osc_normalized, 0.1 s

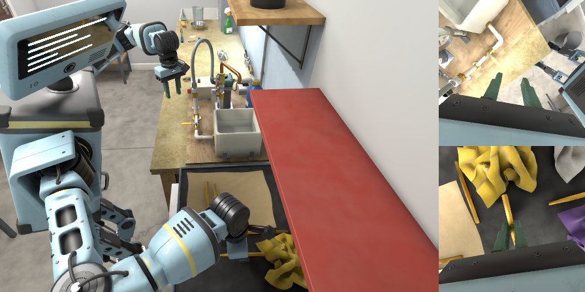R 400 -554 48, 18 -9 -98, -41 -91 1, 11. L 429 98 210, 0 0 -100, -97 -25 0, 41. Base. Camera 201 -816 746, 32 67 -67, 90 -43 0

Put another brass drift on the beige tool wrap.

[0.002, 0.052, 0.006, 0.001, 0.000, -0.098, 0.99, 0.000, 0.000, 0.000, 0.000, 0.000, 0.000, 0.26, 0.000, 0.000, 0.000]
